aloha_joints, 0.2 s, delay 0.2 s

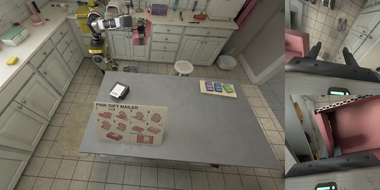R joints 110 29 -121 102 103 -67 66, 436 -115 987, 1 0 -100, 0 100 0, 9. L joints 99 65 -74 125 107 -107 64, 330 248 1131, 0 0 -100, 0 100 0, 70. Torso joints 470. Base. Camera 327 -1243 1715, 7 55 -83, 100 -9 3
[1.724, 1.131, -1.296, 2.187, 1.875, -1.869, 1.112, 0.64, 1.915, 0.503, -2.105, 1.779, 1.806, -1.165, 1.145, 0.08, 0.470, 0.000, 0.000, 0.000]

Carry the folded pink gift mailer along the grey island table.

[1.725, 1.132, -1.295, 2.190, 1.876, -1.869, 1.115, 0.64, 1.915, 0.503, -2.104, 1.779, 1.806, -1.164, 1.145, 0.00, 0.470, 0.046, -0.004, -0.134]
